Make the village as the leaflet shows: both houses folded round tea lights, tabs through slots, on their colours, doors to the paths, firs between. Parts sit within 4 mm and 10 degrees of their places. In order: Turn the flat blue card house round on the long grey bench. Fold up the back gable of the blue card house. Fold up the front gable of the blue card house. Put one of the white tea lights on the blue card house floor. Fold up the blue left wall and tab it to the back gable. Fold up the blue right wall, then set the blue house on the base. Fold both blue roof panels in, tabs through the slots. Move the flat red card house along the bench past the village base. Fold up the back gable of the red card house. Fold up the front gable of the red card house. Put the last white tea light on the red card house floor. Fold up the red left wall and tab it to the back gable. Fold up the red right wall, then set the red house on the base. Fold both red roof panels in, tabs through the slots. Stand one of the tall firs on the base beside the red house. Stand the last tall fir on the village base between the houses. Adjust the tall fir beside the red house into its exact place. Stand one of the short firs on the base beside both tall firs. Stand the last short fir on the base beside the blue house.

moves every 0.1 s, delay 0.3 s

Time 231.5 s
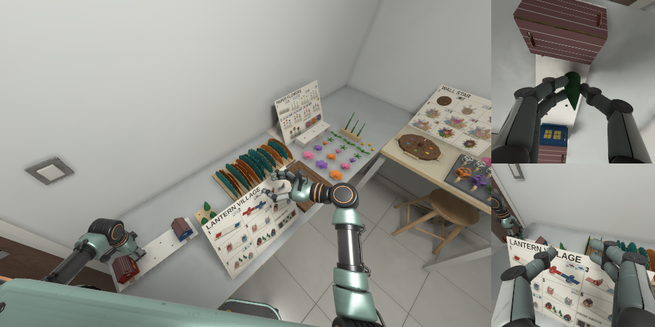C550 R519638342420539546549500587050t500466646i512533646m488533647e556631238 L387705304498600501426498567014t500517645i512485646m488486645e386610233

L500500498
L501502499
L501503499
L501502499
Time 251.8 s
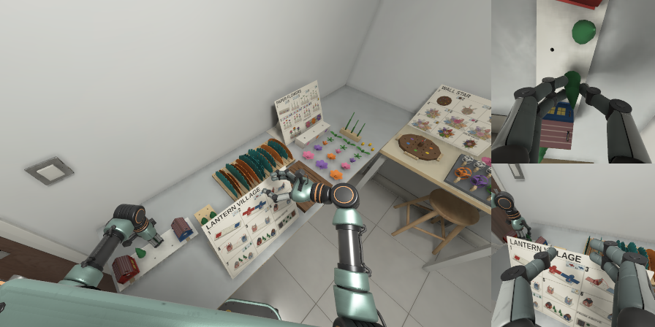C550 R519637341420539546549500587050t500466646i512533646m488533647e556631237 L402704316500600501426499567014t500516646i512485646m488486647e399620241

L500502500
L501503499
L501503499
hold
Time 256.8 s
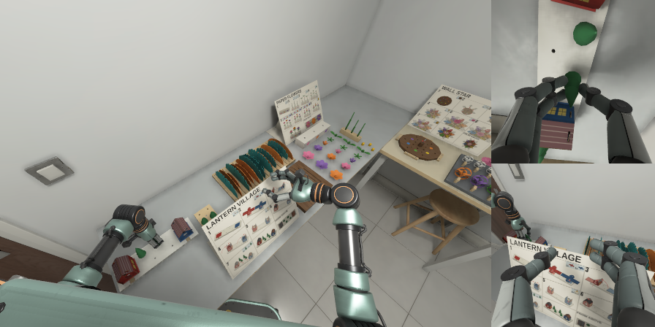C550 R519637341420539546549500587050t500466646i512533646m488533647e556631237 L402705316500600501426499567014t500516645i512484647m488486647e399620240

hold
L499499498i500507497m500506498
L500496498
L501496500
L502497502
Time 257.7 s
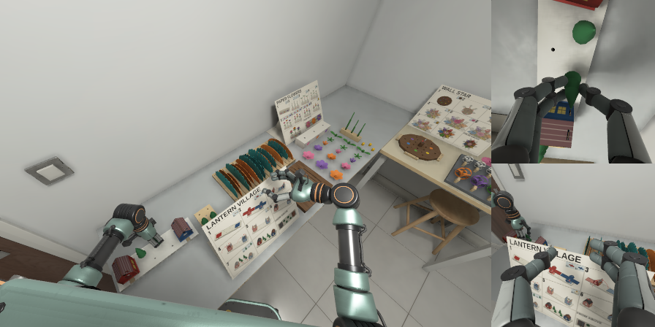C550 R520637341420539546549500587050t500466646i512533646m488533647e557631237 L402704317500600500425500567014t500516645i512484646m488486647e399621241

hold
hold
hold
L500499498
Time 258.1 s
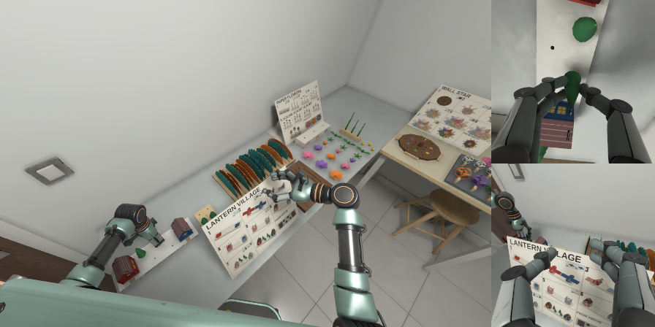C550 R519637341420539546549500587050t500466646i512533646m488533647e556631237 L402705317500600501426499567014t500516645i512484646m488486647e400621241

L500496498
L498496497
L497497496
L498500496
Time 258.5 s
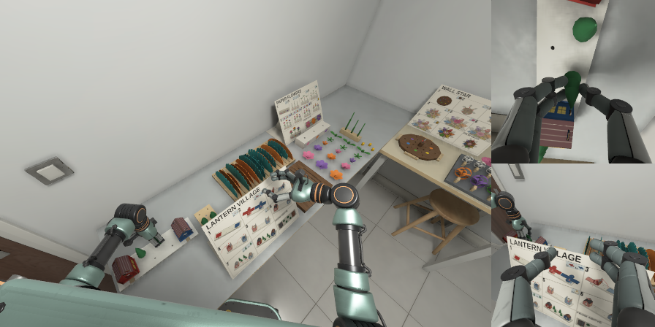C550 R519637341420539546549500587050t500466646i512533646m488533647e556631237 L403704317500600500426500567014t500516645i512484646m488486647e399621241

L500502498
L501503499
L501503500
hold
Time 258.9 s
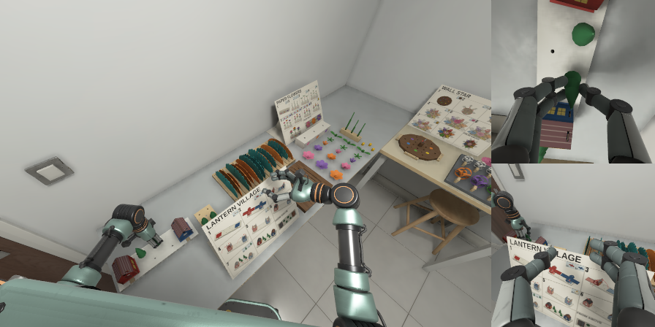C550 R519637341420539546549500587050t500466646i512533646m488533647e556631237 L401705316500600500426500567014t500516645i512484646m488486647e399620240

L500502498
hold
hold
L500498498
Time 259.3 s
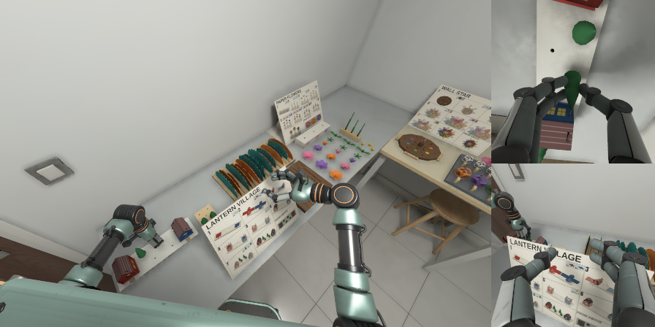C550 R519637341420539546549500587050t500466646i512533646m488533647e556631238 L401705316500600501426499567014t500516645i512484646m488486647e399621241

L500495498
L502496500
L503498501
L503500501
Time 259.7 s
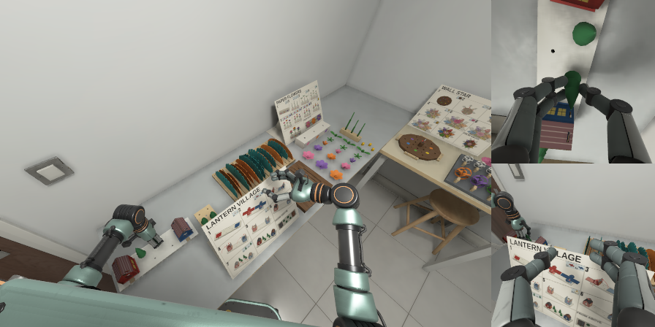C550 R519637341420539546549500587050t500466646i512533646m488533647e556631237 L402704316500600500426499567014t500516645i512484646m488486647e398620240

L502502500
L501503499
L500503499
hold
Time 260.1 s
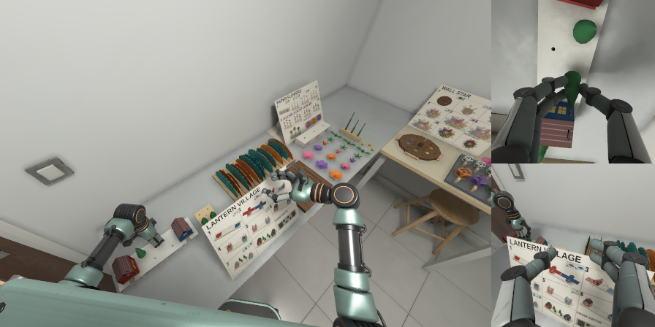C550 R519637341420539546549500587050t500466646i512533646m488533647e556631237 L402705317500600500426500567014t500516645i512484646m488486647e399621241

hold
hold
L500499498
L499496498
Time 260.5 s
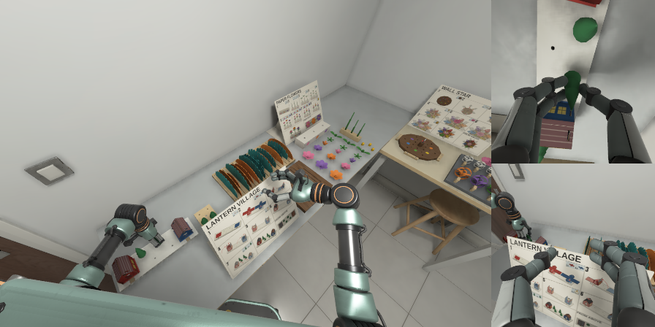C550 R519637341420539546549500587050t500466646i512533646m488533647e556631238 L402705317500600501426499567014t500516645i512484646m488486647e399621241

L497496498
L495497498
L497500498
L500502499
L501503499
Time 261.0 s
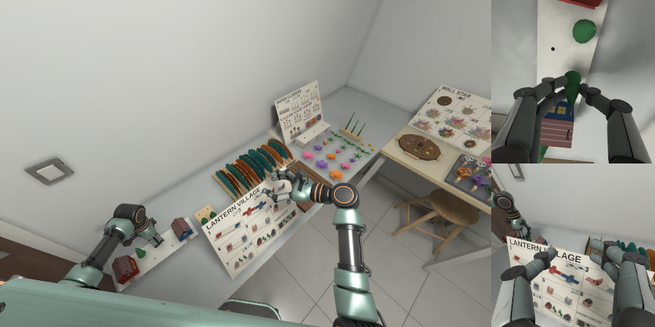C550 R520637341420539546549500587050t500466646i512533646m488533647e557631237 L402704316500600500425500567014t500516645i512484646m488486647e398620240

L501503499
hold
hold
hold
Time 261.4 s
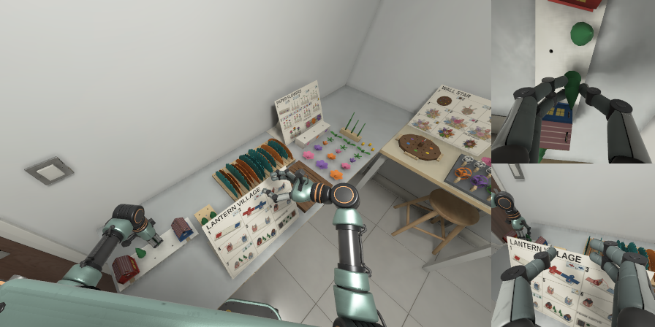C550 R519637341420539546549500587050t500466646i512533646m488533647e556631237 L401705317500600501426499567014t500516645i512484646m488486647e399620241

L500499498
L500495498
L502496499
L505497499
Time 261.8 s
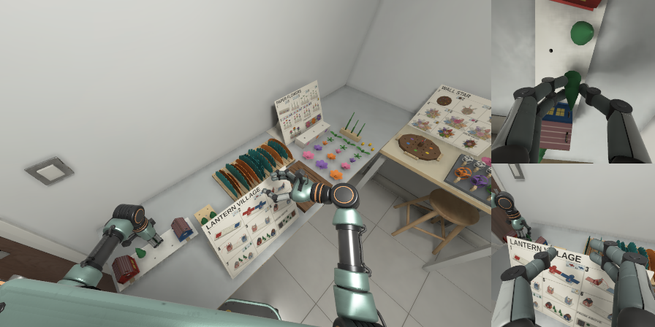C550 R519637341420539546549500587050t500466646i512533646m488533647e556631237 L401705317500600501426499567014t500516645i512484646m488486647e398620241

L505500499
L503502499
L501503499
L500503499
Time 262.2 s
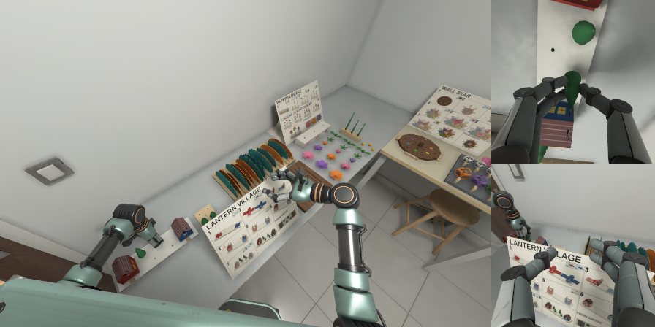C550 R520637341420539546549500587050t500466646i512533646m488533647e556631237 L402704316500600500425500567014t500516645i512484646m488486647e399620240

hold
hold
L500497498
L500492498
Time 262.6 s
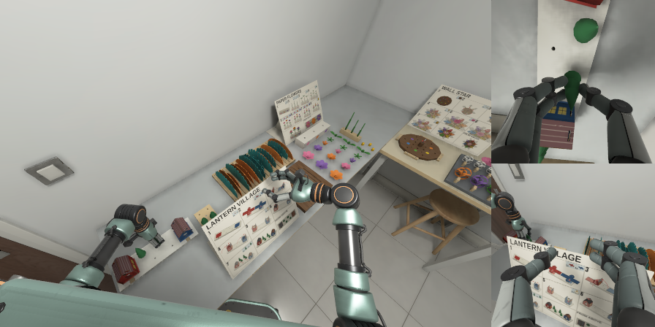C550 R519637341420539546549500587050t500466646i512533646m488533647e556631238 L402705317500600501426499567014t500516645i512484646m488486647e399621241

L500488499
L500486499
L501485499
L501486498
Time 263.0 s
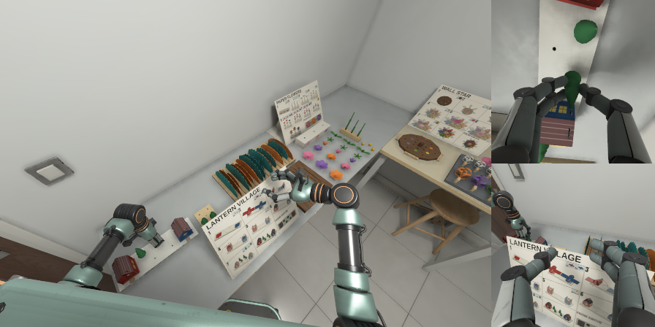C550 R520637341420539546549500587050t500466646i512533646m488533647e557631237 L403702316500600501425499567014t500516645i512484646m488486647e398620240

L500491498
hold
Lt500492497m500507497
hold
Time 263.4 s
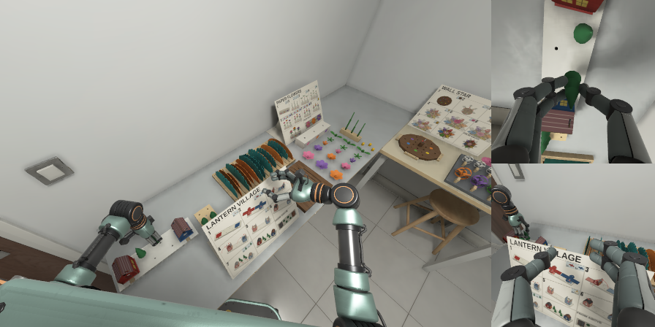C550 R519637341420539546549500587050t500466646i512533646m488533647e556631237 L402697316500600501426499567014t500516645i512484646m488486647e395618239

L501499500501500499500
L499501501503500497500
L497504501506500495500
L497510500505500495500
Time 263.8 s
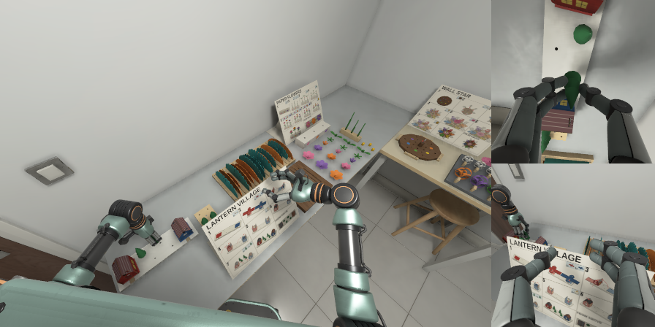C550 R519637341420539546549500587050t500466646i512533646m488533647e556631237 L403697316500600501425500567014t500516645i512484646m488486646e395618239

L499515498
L501513499
L502508499
L501504500
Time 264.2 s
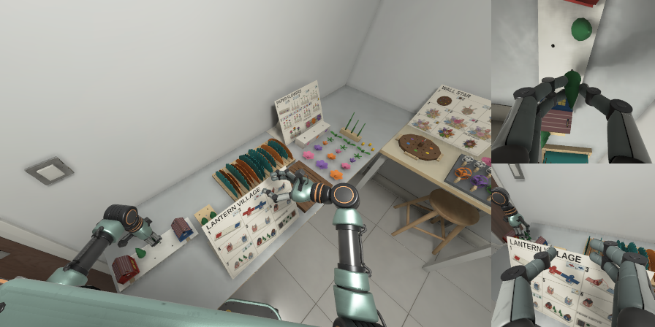C550 R520637341420539546549500587050t500466646i512533646m488533647e557631237 L402702317506600506425500567014t500516645i512484646m488486646e394617238

L500502499
L500502499
L500502499
hold
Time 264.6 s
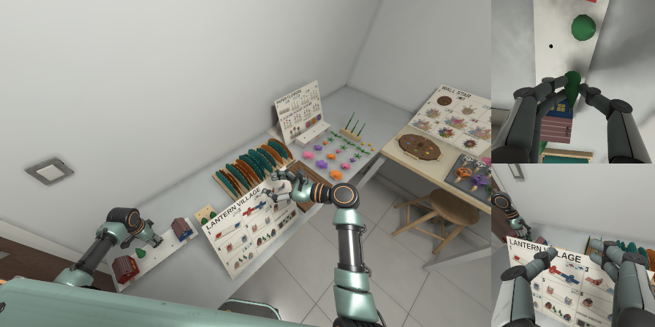C550 R519637341420539546549500587050t500466646i512533646m488533647e556631237 L402705317506600506425500567014t500516645i512484646m488486646e395618239

hold
hold
hold
L501498498
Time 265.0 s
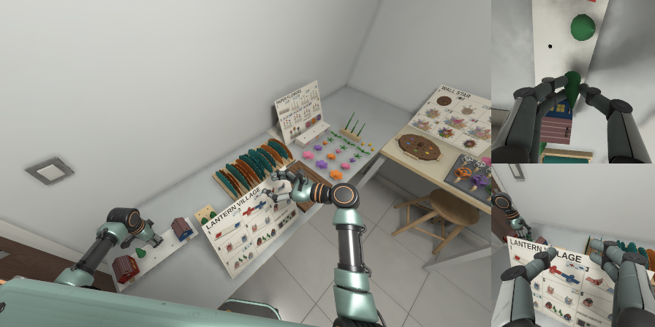C550 R519637341420539546549500587050t500466646i512533646m488533647e556631238 L401705317506600507426500567014t500516645i512484646m488486646e395618239

L501495498
L500495499
hold
hold
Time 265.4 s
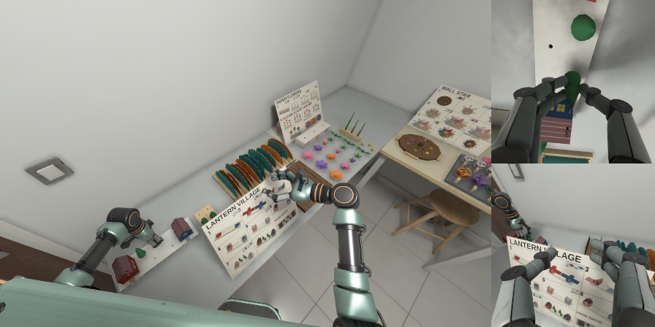C550 R519637341420539546549500587050t500466646i512533646m488533647e556631237 L402704317506600506425500567014t500516645i512484646m488486646e395618238

hold
hold
hold
L500498498
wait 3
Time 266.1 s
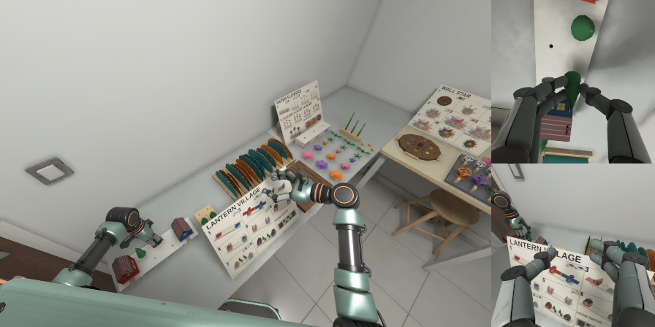C550 R519637341420539546549500587050t500466646i512533646m488533647e556631237 L402704317506600506425500567014t500516645i512484646m488486646e395618238

L500500498
L500501498
L500502498
L501502499
L501502499
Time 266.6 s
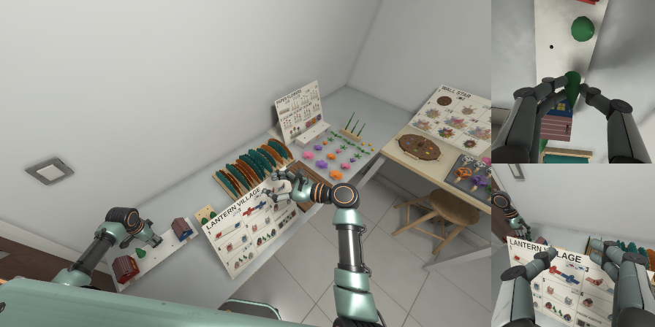C550 R519637341420539546549500587050t500466646i512533646m488533647e556631237 L401704317506600506425500567014t500516645i512484646m488486646e395618238

L501502499
hold
hold
hold
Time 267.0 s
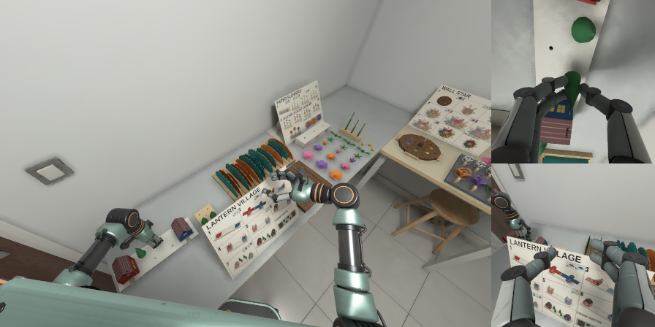C550 R519637341420539546549500587050t500466646i512533646m488533647e556631237 L401705316506600506425500567014t500516645i512484646m488486646e395618238

L501501499
L501503499
L500504499
L500504499t500494498i500505499m500505499
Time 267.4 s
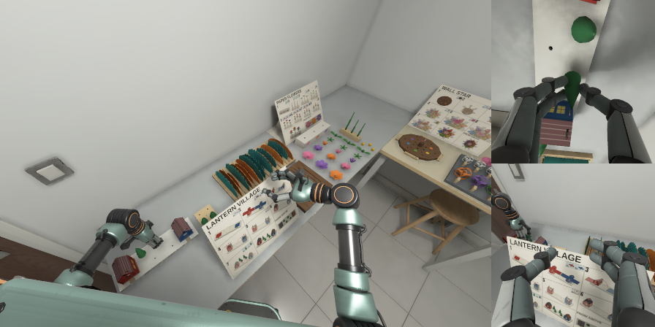C550 R519637341420539546549500587050t500466646i512533646m488533647e556631237 L401706316506600506426500567014t500516645i512484646m488486646e396618238

Lt500498500i500502500m500502500
Lt500501500i500499500m500499500
Lt500502500i500498500m500498500
Lt500503499i500497499m500497499
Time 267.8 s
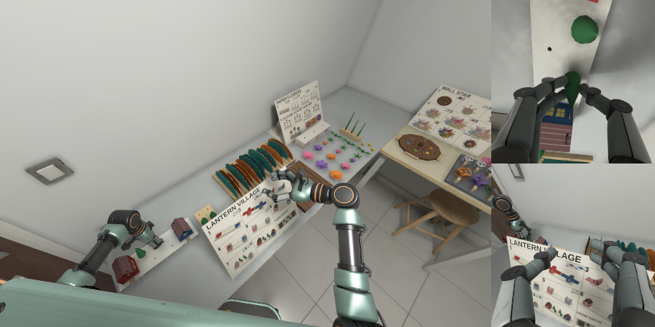C550 R519637341420539546549500587050t500466646i512533646m488533647e556631237 L401708316506600506425500567015t500516645i512484646m488486647e397619239

Lt500504500i500496500m500496500
Lt500506500i500494500m500492500
Li500496500m500494500
Li500497500
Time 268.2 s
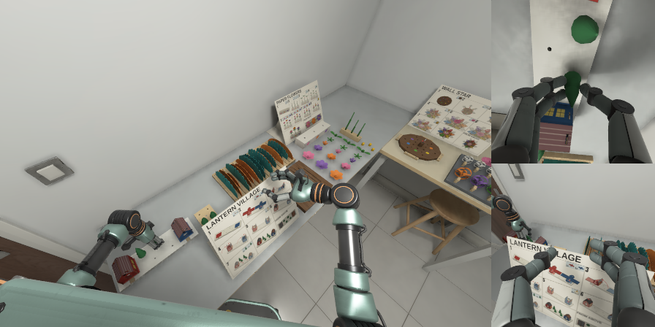C550 R519637341420539546549500587050t500466646i512533646m488533647e556631237 L401707316506600506425500567021t500520645i512481646m488483646e397619239

Lm500498500
hold
hold
L501488499t500502500i500498500m500498500
L501477499
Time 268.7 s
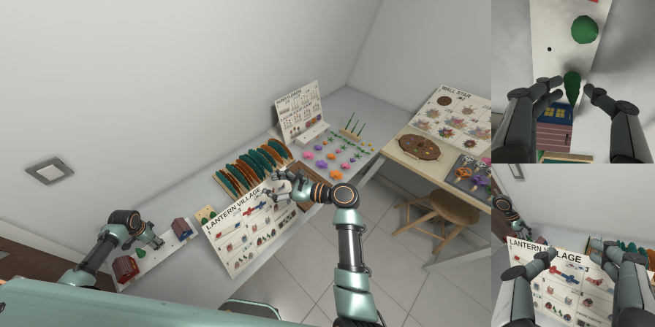C550 R519637341420539546549500587050t500466646i512533646m488533647e556631237 L401707316506600506425500567031t500524645i512477646m488477646e397619239

L499467499
L496465496499500501500m500499500
L486473487498501502500
L475486476497500502500t500501500i500499500m500499500
L467494471496500503500
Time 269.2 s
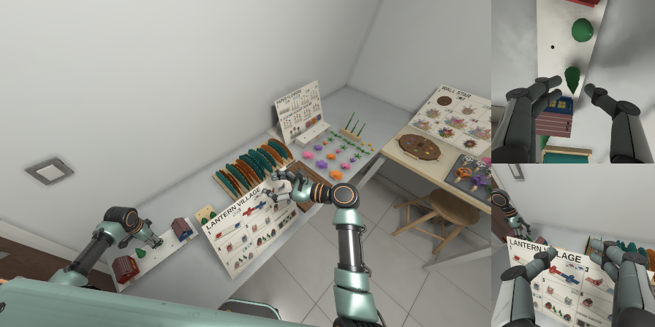C550 R519637341420539546549500587050t500466646i512533646m488533647e556631237 L401697316506600507425500567034t500526645i512475646m488475646e389613237

L468497472496500503500
L480499482497500502500
L493499493
hold
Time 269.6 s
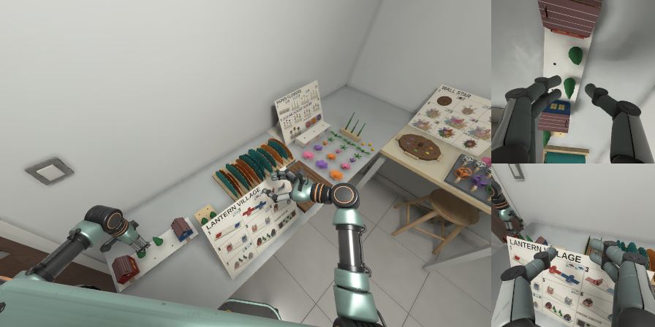C550 R520637341420539546549500587050t500466646i512533646m488533647e557631237 L390692307502600502426500567036t500527645i512474646m488474647e377600233

hold
hold
hold
L500511498
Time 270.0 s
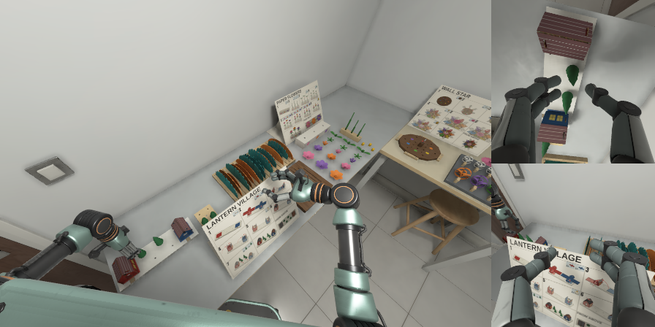C550 R520637341420539546549500587050t500466646i512533646m488533647e557631237 L387692304501600500426501567036t500527645i512474646m488474647e375599233

L500524498500500501500
L501530498
L502529499
L501522499
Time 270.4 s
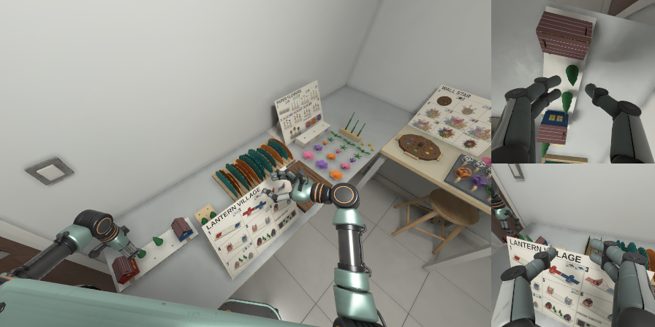C550 R520637341420539546549500587050t500466646i512533646m488533647e557631237 L386695304501600500426501567036t500527645i512474646m488474647e379604233

L501514499
L500506499
hold
hold
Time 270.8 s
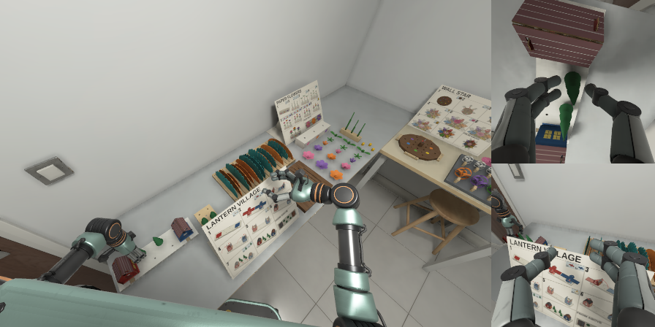C550 R519637341420539546549500587050t500466646i512533646m488533647e556631237 L386706304500600499426500567036t500527645i512474646m488474647e387611233

Lt500496500i500503500m500504500
Lt500495500i500504500m500505500
Li500504500
Lt500495500i500504500m500505500
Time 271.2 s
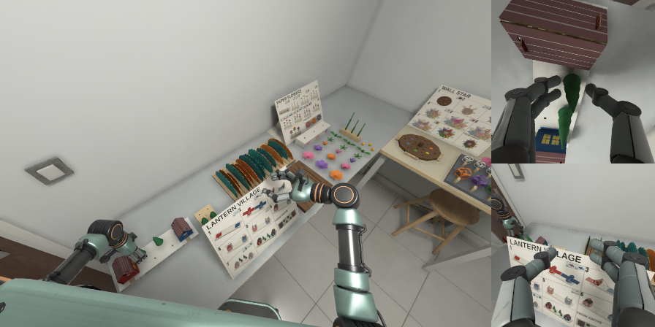C550 R520637341420539546549500587050t500466646i512533646m488533647e557631237 L386708304500600500426500567035t500527645i512474646m488475647e387612234

Lt500495500i500504500m500505500
Lt500495500i500504500m500505500
Lt500495500i500504500m500505500
Lt500501500i500504500m500501500
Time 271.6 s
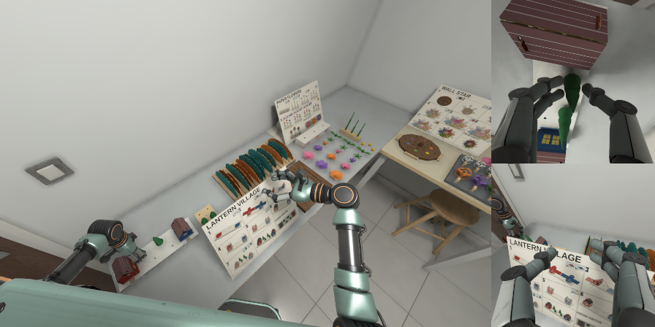C550 R520637341420539546549500587050t500466646i512533646m488533647e557631237 L386708304500600500426500567023t500520645i512479646m488481647e387612234

Lt500501500i500504501
Li500504501
Li500505500
L501499499i500506500
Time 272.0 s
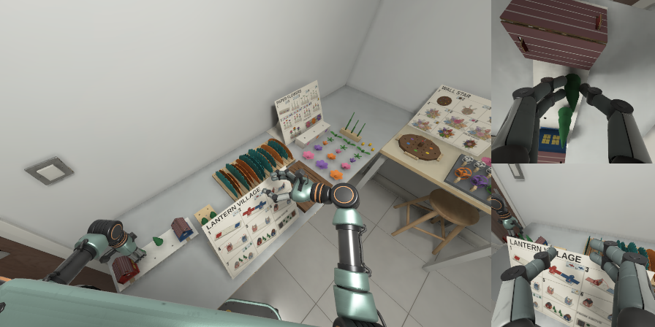C550 R519637341420539546549500587050t500466646i512533646m488533647e556631237 L386708304500600500426500567019t500519646i512484646m488482647e387612234

Li500506500
Lt500498499i500501499m500501499
Lt500494498i500502498m500504499
Lt500491497i500504497m500506498
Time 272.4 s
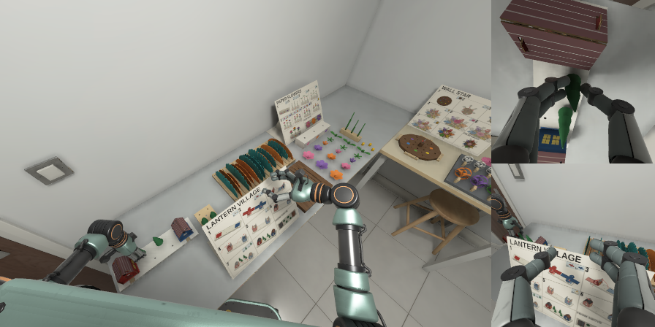C550 R520637341420539546549500587050t500466646i512533646m488533647e557631237 L386708304500600500426500567017t500520646i512488647m488482647e387612234

Lt500493498i500504498m500505499
hold
Lt500495498
Lm500506498
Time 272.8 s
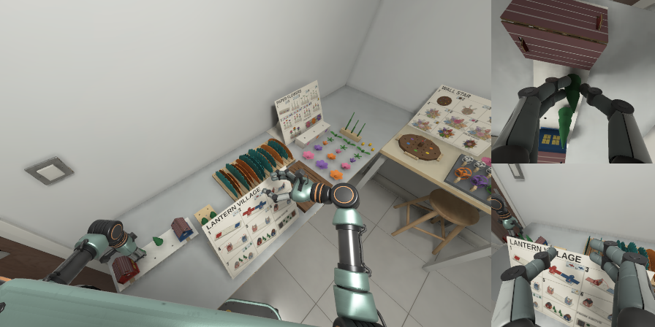C550 R520637341420539546549500587050t500466646i512533646m488533647e557631237 L386708304500600500426500567014t500517645i512489646m488483646e387612234

Li500503499
L500499499501500500500
L500498498503500499500
L500498496505500499500
L500498495506500499500
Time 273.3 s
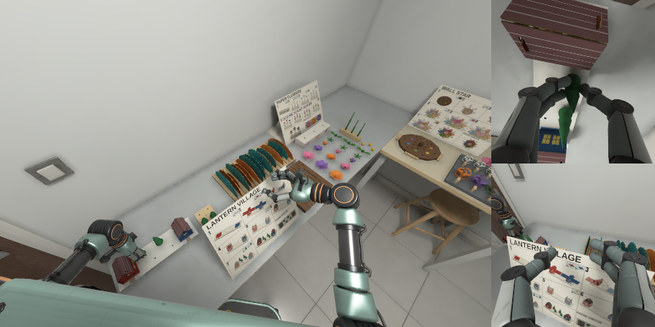C550 R520637341420539546549500587050t500466646i512533646m488533647e557631237 L386708304500600500426500567014t500517645i512489646m488483646e387611234

L499499496506500498500
hold
L500500498
hold
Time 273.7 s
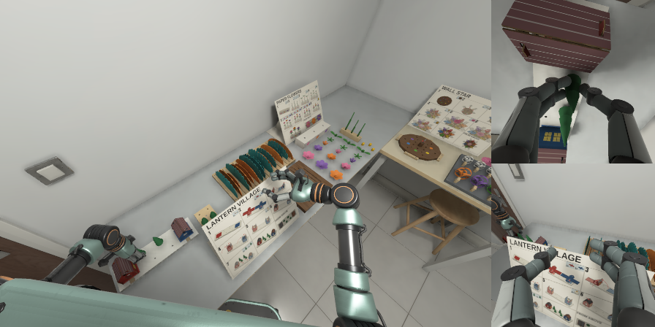C550 R520637341420539546549500587050t500466646i512533646m488533647e557631237 L386707303502600508426496567014t500517645i512489646m488483646e384608230

hold
L501499499
hold
Lt500497499i500502500m500504499
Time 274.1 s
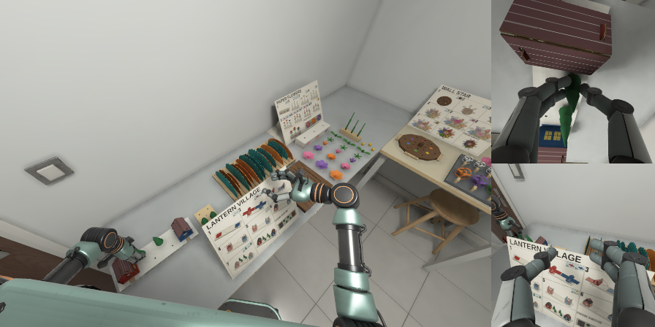C550 R520637341420539546549500587050t500466646i512533646m488533647e557631237 L386708303503600508426496567014t500517645i512489646m488483646e384608230

Lt500499500i500501500m500501500
Lt500501500i500499500m500499500
Lt500502500i500498500m500498500
Lt500503500i500496500m500496500
Lt500504500i500495500m500495500
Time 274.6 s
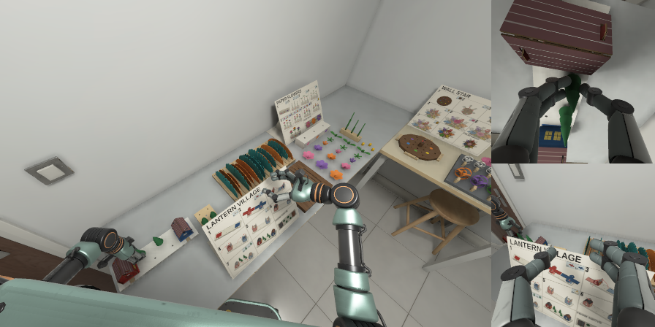C550 R520637341420539546549500587050t500466646i512533646m488533647e557631237 L386708303503600508426496567015t500518645i512489646m488483647e384608230

Lt500506500i500490500m500495500
Lt500504500i500491500m500497500
hold
hold
